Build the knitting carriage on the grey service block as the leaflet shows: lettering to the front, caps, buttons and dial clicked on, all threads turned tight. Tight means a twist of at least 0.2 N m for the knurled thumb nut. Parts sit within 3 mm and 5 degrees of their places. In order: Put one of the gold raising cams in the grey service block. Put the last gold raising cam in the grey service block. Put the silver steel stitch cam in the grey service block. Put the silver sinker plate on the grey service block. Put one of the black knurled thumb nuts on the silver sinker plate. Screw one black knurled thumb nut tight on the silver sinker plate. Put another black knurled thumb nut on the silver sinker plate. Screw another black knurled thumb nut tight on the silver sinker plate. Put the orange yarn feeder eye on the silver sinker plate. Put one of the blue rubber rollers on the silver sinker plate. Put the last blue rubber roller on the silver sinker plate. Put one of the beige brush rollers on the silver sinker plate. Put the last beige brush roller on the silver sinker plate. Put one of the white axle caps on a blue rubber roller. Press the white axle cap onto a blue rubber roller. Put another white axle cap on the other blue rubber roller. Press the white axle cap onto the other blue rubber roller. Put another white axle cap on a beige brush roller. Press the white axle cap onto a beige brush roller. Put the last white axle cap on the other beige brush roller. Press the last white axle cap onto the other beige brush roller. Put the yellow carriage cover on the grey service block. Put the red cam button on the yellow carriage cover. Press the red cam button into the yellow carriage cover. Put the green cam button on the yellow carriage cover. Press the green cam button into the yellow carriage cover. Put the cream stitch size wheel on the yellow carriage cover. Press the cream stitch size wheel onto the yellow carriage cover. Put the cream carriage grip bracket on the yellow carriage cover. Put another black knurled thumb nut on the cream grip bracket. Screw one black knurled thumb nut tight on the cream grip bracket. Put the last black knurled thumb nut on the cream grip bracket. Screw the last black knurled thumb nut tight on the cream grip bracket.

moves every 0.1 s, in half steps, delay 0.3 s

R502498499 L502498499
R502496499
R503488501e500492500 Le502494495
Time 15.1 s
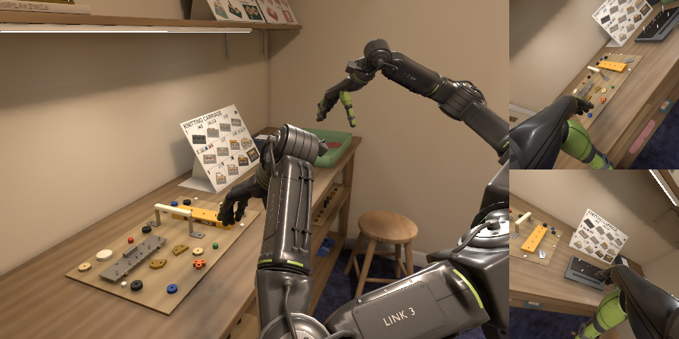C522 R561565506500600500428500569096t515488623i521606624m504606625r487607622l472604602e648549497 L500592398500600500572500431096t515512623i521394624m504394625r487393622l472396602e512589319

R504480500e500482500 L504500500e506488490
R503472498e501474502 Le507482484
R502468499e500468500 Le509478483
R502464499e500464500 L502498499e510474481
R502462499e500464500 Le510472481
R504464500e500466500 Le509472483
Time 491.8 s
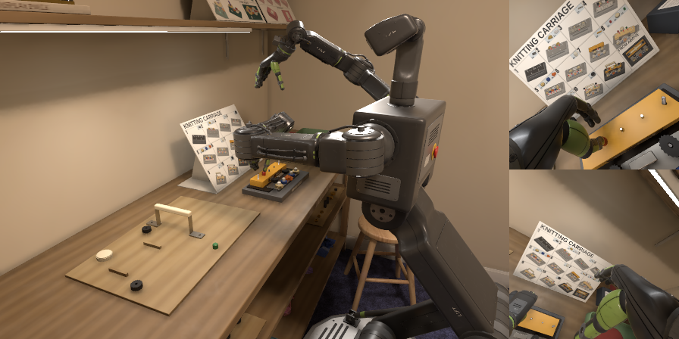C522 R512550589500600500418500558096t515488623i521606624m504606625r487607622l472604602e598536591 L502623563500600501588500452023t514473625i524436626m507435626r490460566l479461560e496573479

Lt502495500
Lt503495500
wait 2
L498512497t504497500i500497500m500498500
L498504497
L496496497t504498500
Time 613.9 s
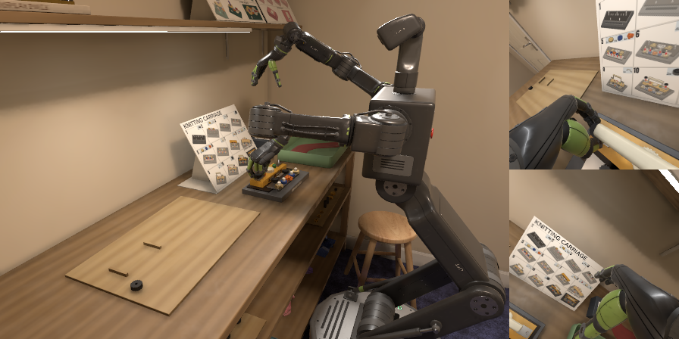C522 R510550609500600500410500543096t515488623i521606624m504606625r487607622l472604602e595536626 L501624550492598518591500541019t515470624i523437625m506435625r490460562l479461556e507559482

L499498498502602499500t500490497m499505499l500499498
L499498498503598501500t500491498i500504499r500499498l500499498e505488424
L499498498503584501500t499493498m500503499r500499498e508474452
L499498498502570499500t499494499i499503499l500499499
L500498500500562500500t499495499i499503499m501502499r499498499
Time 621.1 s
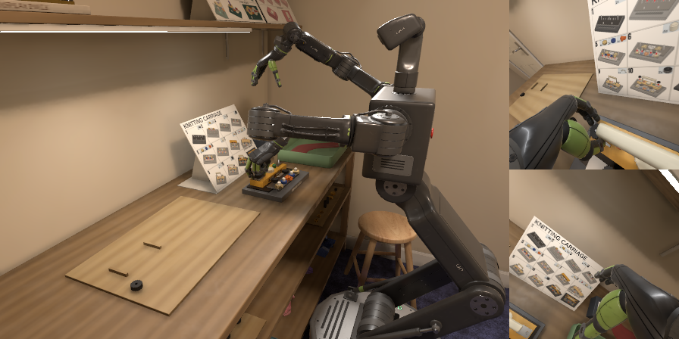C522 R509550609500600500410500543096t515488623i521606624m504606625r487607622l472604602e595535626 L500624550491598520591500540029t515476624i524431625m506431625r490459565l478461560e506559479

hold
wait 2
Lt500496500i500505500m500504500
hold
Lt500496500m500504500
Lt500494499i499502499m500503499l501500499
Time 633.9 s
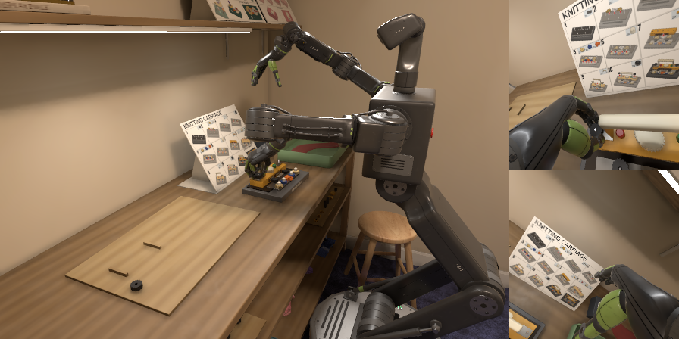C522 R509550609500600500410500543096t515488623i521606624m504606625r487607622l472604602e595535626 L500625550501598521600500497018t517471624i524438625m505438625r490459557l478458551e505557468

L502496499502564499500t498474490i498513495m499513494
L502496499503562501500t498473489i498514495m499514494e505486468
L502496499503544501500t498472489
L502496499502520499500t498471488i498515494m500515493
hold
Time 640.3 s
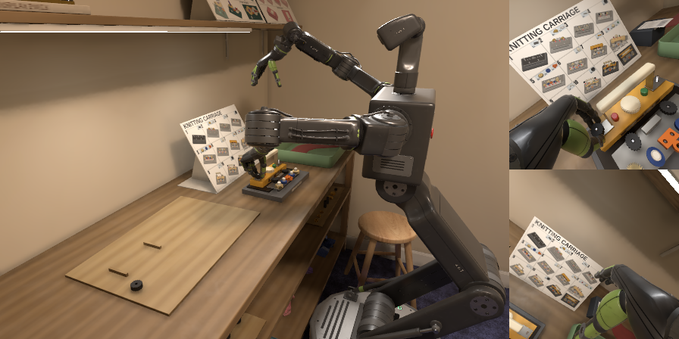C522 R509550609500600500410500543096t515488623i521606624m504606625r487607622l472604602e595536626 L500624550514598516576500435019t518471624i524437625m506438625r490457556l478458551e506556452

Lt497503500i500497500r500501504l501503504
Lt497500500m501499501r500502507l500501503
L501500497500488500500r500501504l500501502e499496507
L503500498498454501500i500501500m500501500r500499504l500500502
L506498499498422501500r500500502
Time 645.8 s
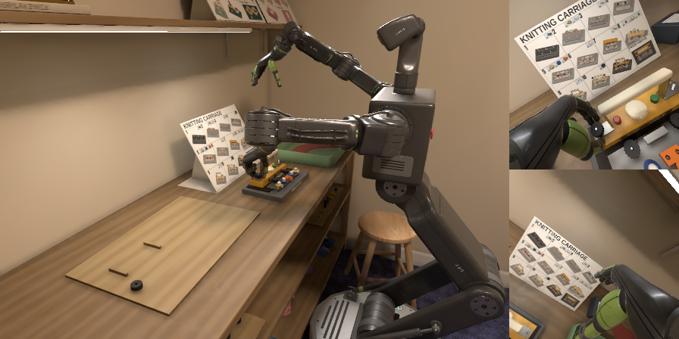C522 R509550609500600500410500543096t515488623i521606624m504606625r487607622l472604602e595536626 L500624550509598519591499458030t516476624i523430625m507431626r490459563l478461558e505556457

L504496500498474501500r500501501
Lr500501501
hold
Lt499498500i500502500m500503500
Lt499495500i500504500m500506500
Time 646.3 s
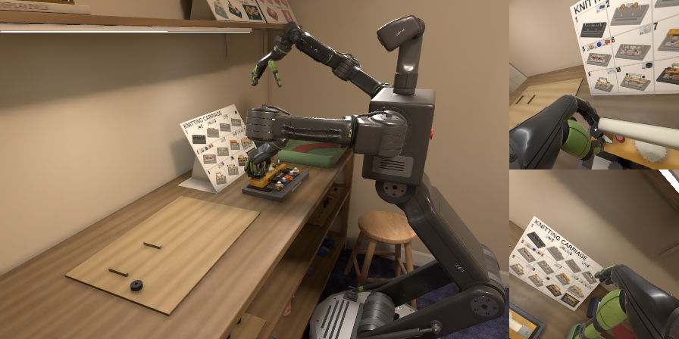C522 R510550609500600500410500543096t515488623i521606624m504606625r487607622l472604602e595536626 L500624550497598521599500517030t516476624i523430625m507431626r490459565l478461559e506559473

Li500504500
Lt500495500i500505500m500506500
Lt500501500i500505500m500501499
Lt500498500i500503500m499503499
L502500499t502481494i499507497m499511495r500500498l501500499
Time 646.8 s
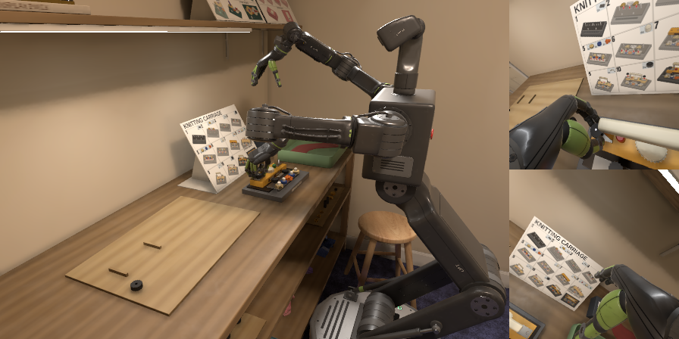C522 R509550609500600500410500543096t515488623i521606624m504606625r487607622l472604602e595536626 L500624550497598520599500517023t515473624i523434625m507435626r490460566l478461559e506559474

Lt504466487i498513495m499517493r500500497l501500497
Lt503470488m499515493
Lt502473490i499511496m499515494r500500497
Lt502474490r500500497l501499498
Lt502475491m500514495l501499498
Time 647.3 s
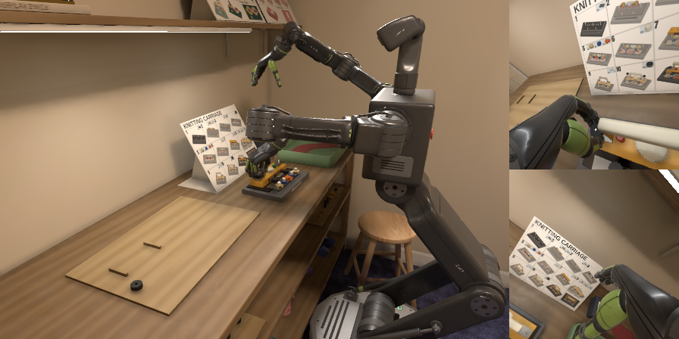C522 R509550609500600500410500543096t515488623i521606624m504606625r487607622l472604602e595536626 L500624550497598520599500517018t515470624i523437625m506436625r490460564l479461557e506559474

Lt502476491i498510497m500513495r500500497l500499498
Lt501477492i498509497l500500498
Lt501478492m500512495r500499497l500500498
L501498497500512500500t501479493l500499498
L501498497500530500500i498508497m500511495r500499498e497492470
L501498497503540501500t501477492i498510497m500512495r500499498l500499499
L501498497502542499500t500474490i498511496m500513494l500499499
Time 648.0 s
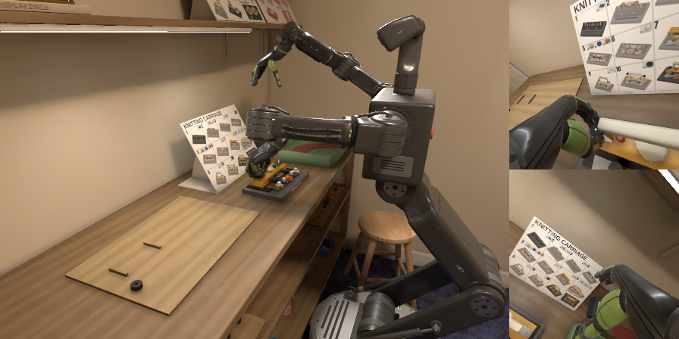C522 R510550609500600500410500543096t515488623i521606624m504606625r487607622l472604602e595536626 L500624550497598520599500517018t515470624i524437625m505437626r490460559l479460553e506559474

L501498497500544500500t499471488i499514496m500515494r499499499
L500498500500544500500t498468487i498515495m500516493r499498499e500490459
L500496500502544499500t496468486i498515495
L502496499502542499500t493469486m500514494
L503496501502542499500t492470487i499514495m501512495
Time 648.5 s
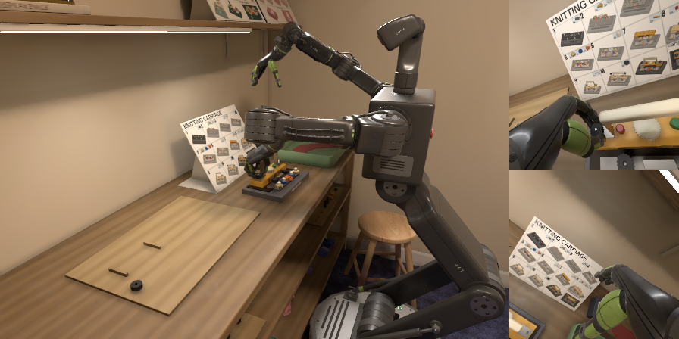C522 R509550609500600500410500543096t515488623i521606624m504606625r487607622l472604602e595536626 L500624550504598520598500483017t520470624i523437625m505438625r490458556l478458551e505558464

L503496501502544499500t491473489i499513496m501510496
L504496503503532501500t490474489
Lt489476490i498513496m500508497
Lt488477491i498512496m500507497
Lt487478491i498511496
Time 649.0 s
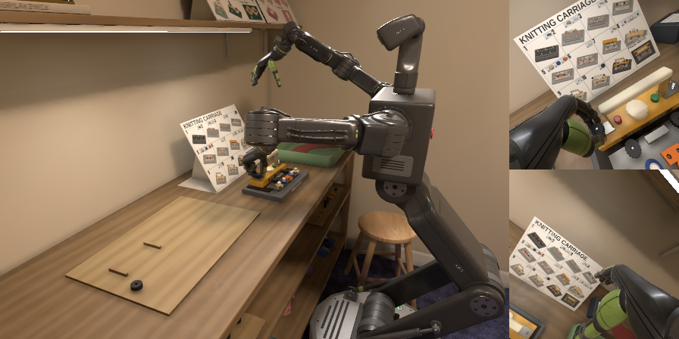C522 R509550609500600500410500543096t515488623i521606624m504606625r487607622l472604602e595536626 L500624549511598517584500446016t522470624i524436625m506440624r490457556l478458551e506556454

Lt494481494i499510497m500506498
Lt496491498i500505499m501503499
Lt502500500i501500500m501500500
Lt501502500i500497500m500498500
Lt501504500i500495500m500495500
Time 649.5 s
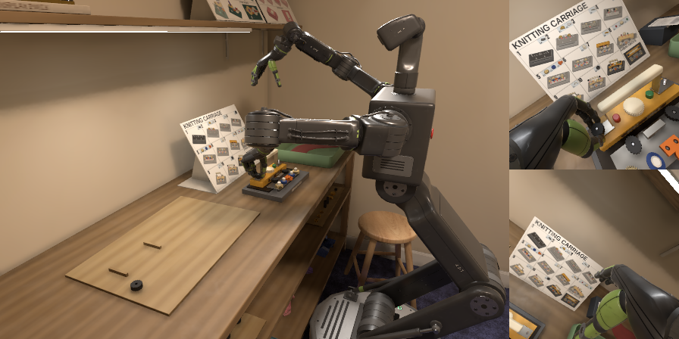C522 R509550609500600500410500543096t515488623i521606624m504606625r487607622l472604602e595536626 L500624549512598517581501442018t518470624i523436625m505439625r490457556l478458551e506556453

Lt498505500i499494500m500493500r500501502l500501501
Lt496504500i500497500m501493500r500502506l501502505
Lt496501500r500501504l500501503
Li500501500m501499500r500503504l501502505
L501500497499472498500r500502504l500501504e498496522
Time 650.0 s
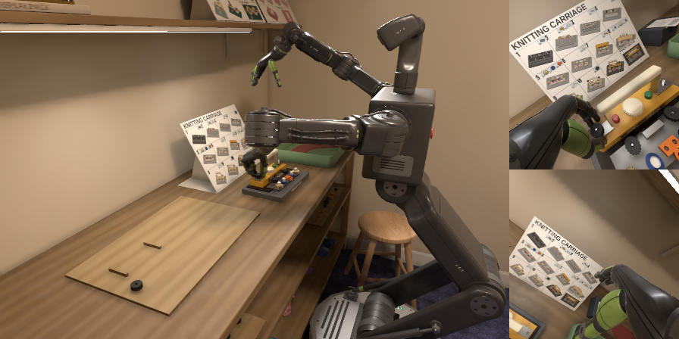C522 R509550609500600500410500543096t515488623i521606624m504606625r487607622l472604602e595536626 L500624550512598517581501441027t520475625i524431625m505434625r490457556l478458551e506556453

L503500496497434499500
L503498498498412501500t499500500
L504498500500404500500r500499502l501500501e500510590
L503498501499430503500l501500501
L502496499499470503500
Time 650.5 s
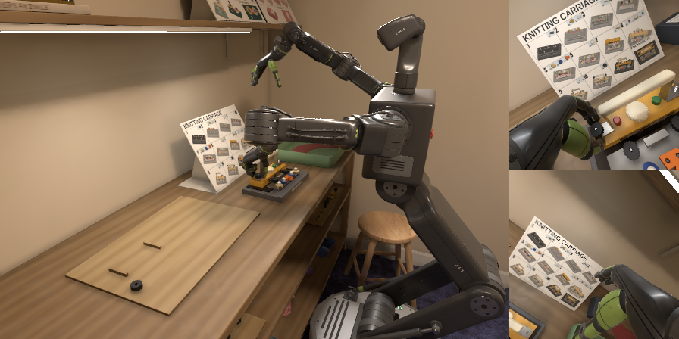C522 R509550609500600500410500543096t515488623i521606624m504606625r487607622l472604602e595536626 L500624550509598519592499461030t516476625i524431625m506431625r490461564l478461558e505556458

hold
hold
hold
hold
Lt500494500i500505500m500504501
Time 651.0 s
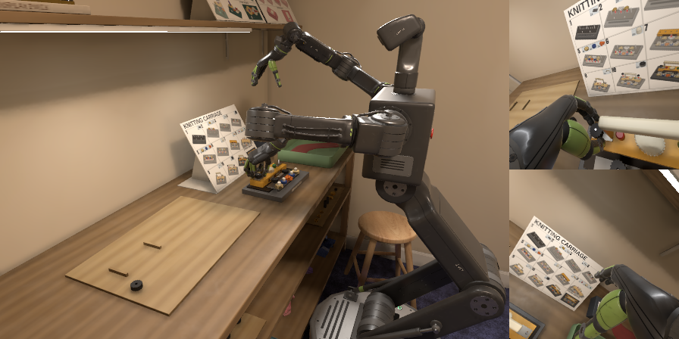C522 R510550609500600500410500543096t515488623i521606624m504606625r487607622l472604602e595536626 L500624550498598521600500509030t515476625i524431625m506431625r490460565l479461559e505558471

hold
Lt500494500i500505500m500505500
Lt500499500i500505500m500506500
Lt501488496i499505498m500506497
Lt503472489i498512495m499512494r500500497l500500498
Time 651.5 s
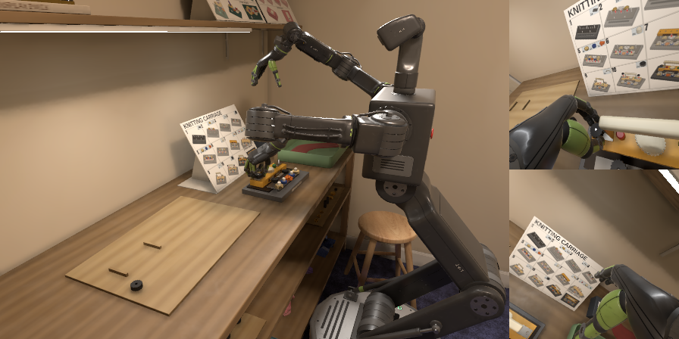C522 R509550609500600500410500543096t515488623i521606624m504606625r487607622l472604602e595536626 L500624550498598521600500508024t515472625i524434625m506433626r490460566l479461559e505558471

L502500499t504463483i497516493m499516491
Lr500500497l501500497
L499496498500500500500t504462481i497518493m499518492r500500497
Ll501499498
Lt504464483m499517493r500500497l500500498
Lt504466484i498517494m500516493l500500498
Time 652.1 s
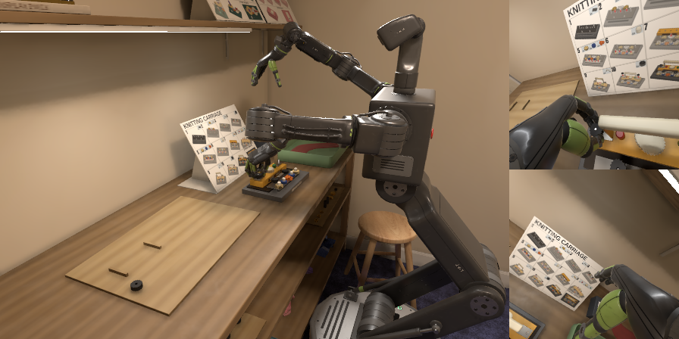C522 R510550609500600500410500543096t515488623i521606624m504606625r487607622l472604602e595536626 L501624550498598521600500508018t515469624i523437625m506436624r490460563l479461557e505558471

L498498497500506500500t504468486i499516495m501515494r500499497l500500498
L498498497500522500500t503470487i499514495m501514494l500499498
L498498497500536500500t503471488i499513495m501513494r500499498l500499498
L499498498500542500500t501473489i498512496m500511495r500499498l500499498
L500496500502542499500t498475490i498512496m500509496
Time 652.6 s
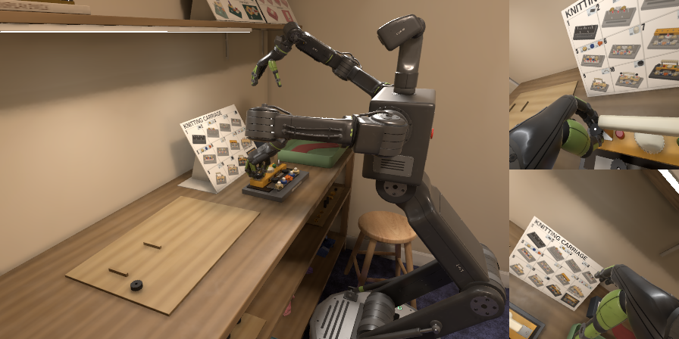C522 R510550609500600500410500543096t515488623i521606624m504606625r487607622l472604602e595536626 L501624550499598520600500504017t516469624i524437625m505436625r490460559l479460554e505558471

L500496500503544501500r500499499l500499499e502492462
L500496500503544501500t496474489m500510496r499498499
L499496498500544500500t495472489i498512496m501511496
L499496498500542500500t494471488i498513496
L499496498502542499500t492470487i498514495m501511495
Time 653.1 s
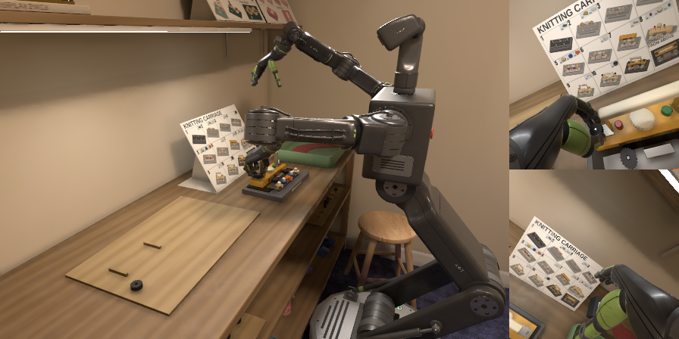C522 R509550609500600500410500543096t515488623i521606624m504606625r487607622l472604602e595536626 L500625550507598519594500466017t520469624i524437625m505437624r490458556l478459551e505557461

L502494499502538499500t490471487i498513495m500511496
L503494501503524501500t489471487m500509496
Lt489472488m500509497
L503496501
Lt488472488
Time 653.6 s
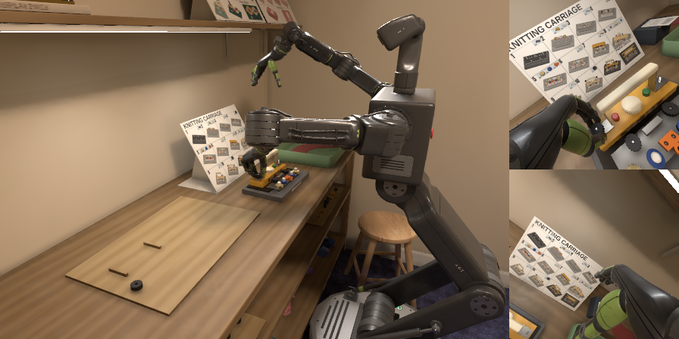C522 R509550609500600500410500543096t515488623i521606624m504606625r487607622l472604602e595536626 L500625550513598515576500436016t522469624i524436625m505439624r490457556l478458551e506556453

Lt495482494i499510497m501505498
Lt498496499i500502500m500501500
Lt500501500i500499500m500499500
Lt500503500i500496500m500496500
Lt499504500i500495500m500495500
Li500496500
Lt499503500i499500500r500501501l500500501
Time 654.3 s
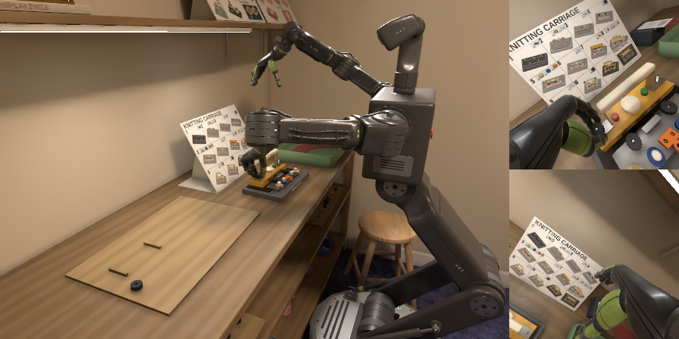C522 R509550609500600500410500543096t515488623i521606624m504606625r487607622l472604602e595536626 L500624550513598516575501434020t523471624i524435625m504438624r490457556l478458551e506556452

Lt496502500i500501500m501498501r500502504l501502503
L501498497499488498500t495501500m501498501l500501503e500494512
L503500498499452498500t495501500i500499500m501498501r500501507l501502505
L506500499498420501500t496500500i500499500
L506498499498406501500m501499500l500500503e495512576
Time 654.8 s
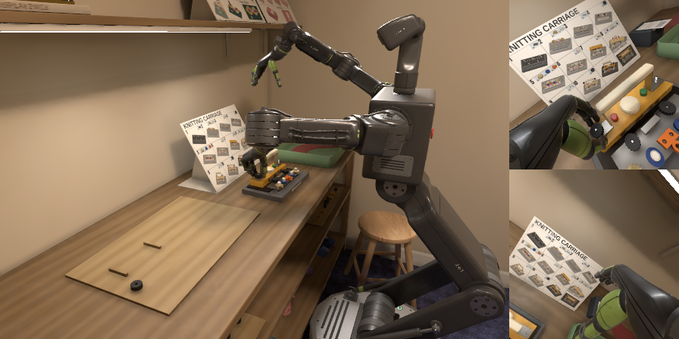C522 R509550609500600500410500543096t515488623i521606624m504606625r487607622l472604602e595536626 L500624550513598516576500435028t520475624i523432625m505433625r490459558l478459553e506556452

L504496500498416501500r500500502l500500502
L504498500499452503500r500500502
L502500499500484500500
L501498497500498500500l501500501
hold
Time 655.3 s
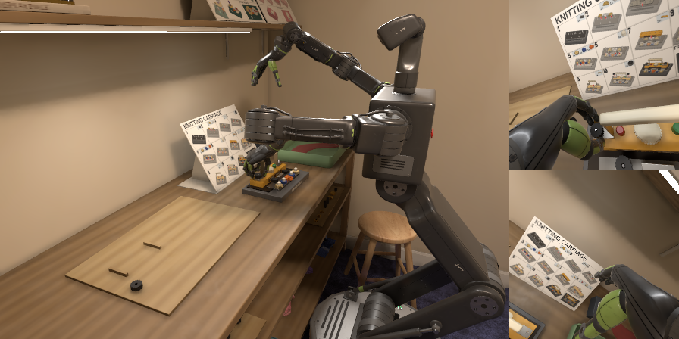C522 R510550609500600500410500543096t515488623i521606624m504606625r487607622l472604602e595535626 L500624550501598521600500497029t515475624i524431625m506431625r490459564l478460558e505558466

Lt500495500i500504500m500505500
hold
Lt500495500i500504500
Lt500501500i500504500m499500500
Lt500501500i500504500
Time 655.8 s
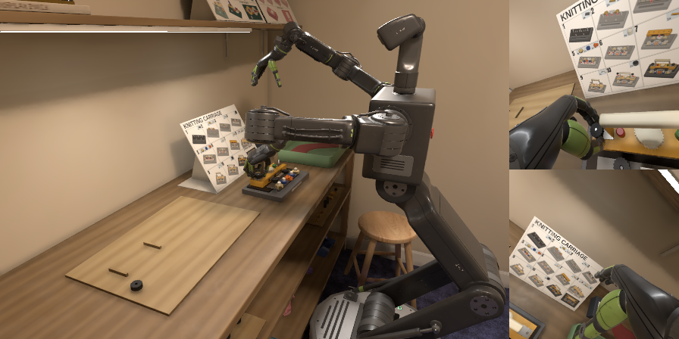C522 R509550609500600500410500543096t515488623i521606624m504606625r487607622l472604602e595536626 L500624550500598521600500499025t515473624i524433625m506433625r490459566l479461559e505558468

Lt501488497i499504499m500506498
Lt503472490i498511496m500513495r500500497l500500498
Lt503469488i498513495m500515494
Li498514495l501500497
Lm499515494r500500497
Li498514495l501499498
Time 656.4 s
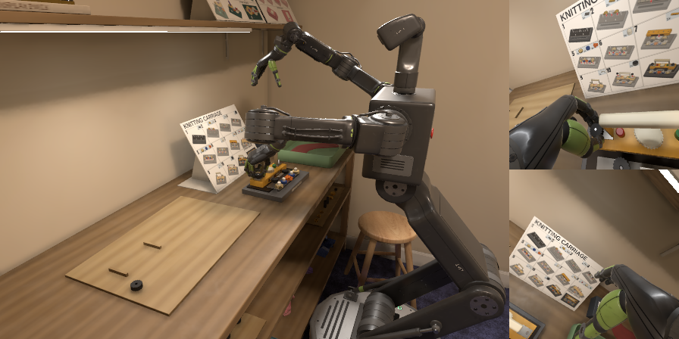C522 R509550609500600500410500543096t515488623i521606624m504606625r487607622l472604602e595536626 L500624550500598521600500499019t516470624i523437625m506436625r490459564l479461558e505558468

Lr500500497l500500498
hold
Lt502473489i498513495m500513494r500499497l500500498
L499498498500504500500
L499498498500520500500e500492484
L499496498500536500500m501513495r500499498l500499498
L501496497502542499500t501471488r500499498
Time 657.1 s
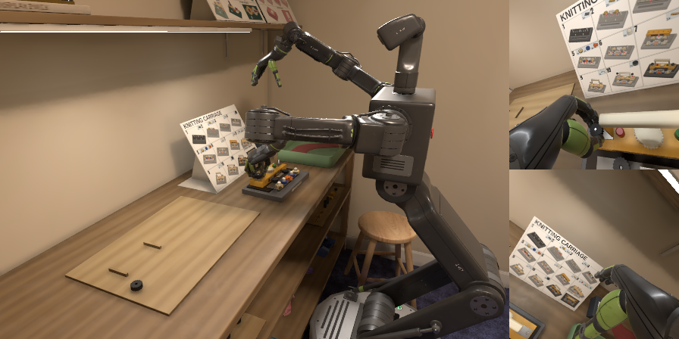C522 R509550609500600500410500543096t515488623i521606624m504606625r487607622l472604602e595536626 L500624550500598521600500499018t516470624i523437625m505436625r490459559l479460554e505558468

L501496497502542499500t499474490i499512496m501512495
L499496498500544500500t498472489i499513496m500513495r500499499l500499499
L500496500501544502500t496468487i498515495m500513494e503492469
L500496500503544501500t494468486
L502496499502544499500t492469487i498514495m500512495
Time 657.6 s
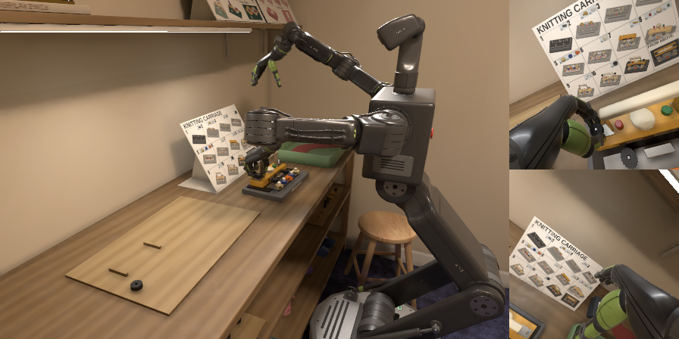C522 R509550609500600500410500543096t515488623i521606624m504606625r487607622l472604602e595536626 L500625550507598519594500466017t520470624i524437625m506438624r490458556l478459551e505557460

L501496502502542499500t492470488i498514495m500510496
L502494503502538499500t491472488i498514495
L504494503500522500500t490473489i498513496m500508497
L504494503501508502500t488474489m500507497
Lt488475490i499513496
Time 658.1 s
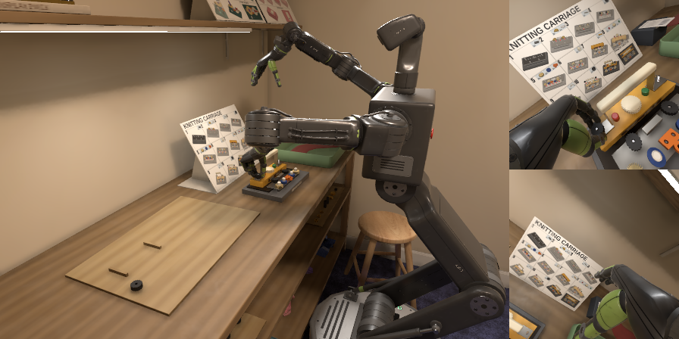C522 R509550609500600500410500543096t515488623i521606624m504606625r487607622l472604602e595536626 L500625550514598515574500433016t522470624i524437625m505440624r490457556l478458551e506556452

L504496503502502499500t487476490i499512496m501506497
hold
Lt487477491m501506498
Lt494485496i499508498m501504499
Lt499496499i500502500m500501500
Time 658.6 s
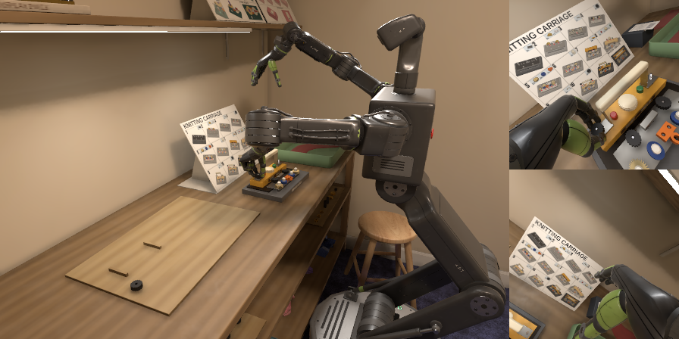C522 R509550609500600500410500543096t515488623i521606624m504606625r487607622l472604602e595536626 L500625550515598515570500428017t520470624i524436625m505439624r490457556l478458551e506555451

Lt501501500i500498500m500499500
Lt501503500i500496500m500496500
Lt499505499i500494499m500493500r500500501l500500501
Lt496505499i499495500m501493500r500501502l500502504
Lt496503500i499498500m501495501r500502506l500501503
Lt496501500r500501504l501502505
L503490496l501500503
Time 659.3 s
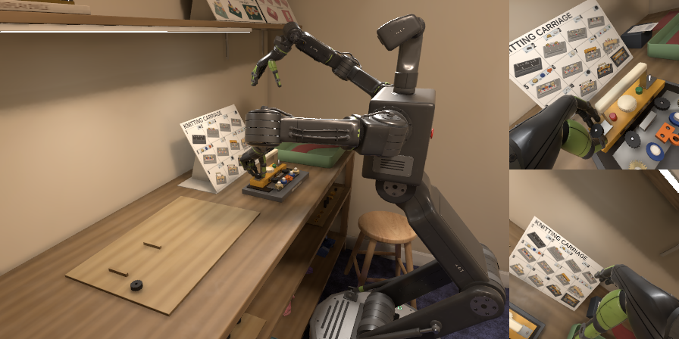C522 R509550609500600500410500543096t515488623i521606624m504606625r487607622l472604602e595536626 L500624550515598515569500428027t520475624i525432625m505434624r490457557l478458551e506555452

L502464495r500502503l500500503
L504438486498496501500r500502504l500500502e508458486
L509420463495492503500
L513408440491486505500r500500502
L514406430491484505500r500499501l501500501
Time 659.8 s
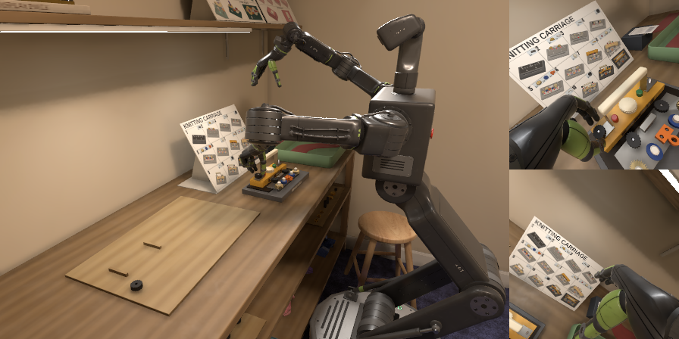C522 R509550609500600500410500543096t515488623i521606624m504606625r487607622l472604602e595536626 L500619550515598515570500428031t516477624i524431625m506430625r490460563l478460557e506554451

L516406429491482505500r500499501e533448447
L516406429490482506500e535450448
L516406429490484506500l500501501e538458449
L516406429490484506500t499500500e539464451
L516404429490482506500e539466455
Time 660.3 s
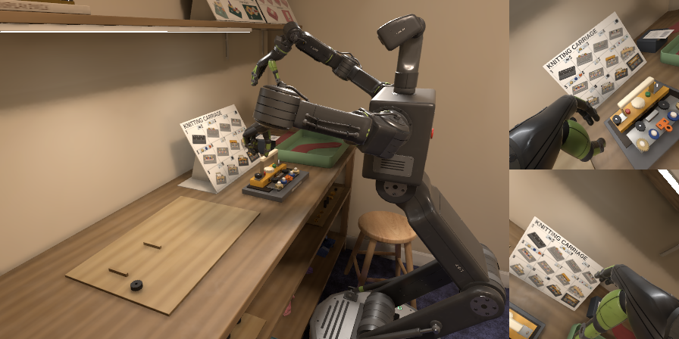C522 R509550609500600500410500543096t515488623i521606624m504606625r487607622l472604602e595536626 L503595533508599510579500439031t516477624i524431625m506430625r490460566l479460559e513540438

L515406428490482506500e539470460
L515418432491484505500
L511458450493488504500
L508494468494492501500
hold
